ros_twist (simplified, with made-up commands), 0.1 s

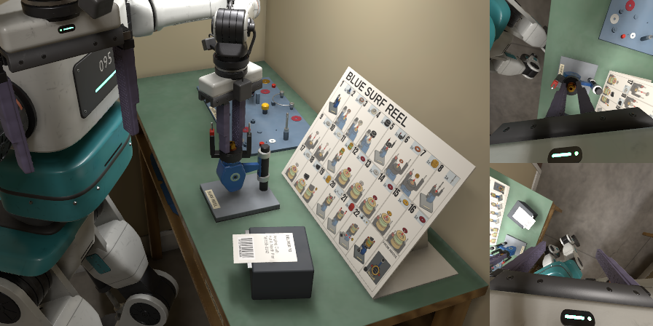R 243 -279 405, 0 0 -100, -63 -78 0, 128. L 336 145 154, -1 1 -100, 60 80 0, 24. Base. Camera 553 -786 757, -16 81 -56, 98 20 1

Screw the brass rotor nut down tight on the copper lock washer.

right_twist: {linear: {x: 0.000, y: 0.000, z: 0.000}, angular: {x: 0.00, y: 0.00, z: 0.00}}
right_gripper: {position: 0.128}
left_twist: {linear: {x: 0.000, y: 0.000, z: 0.000}, angular: {x: 0.01, y: -0.01, z: 2.00}}
left_gripper: {position: 0.024}
cmd_vel: {linear: {x: 0.000, y: 0.000}, angular: {z: 0.00}}
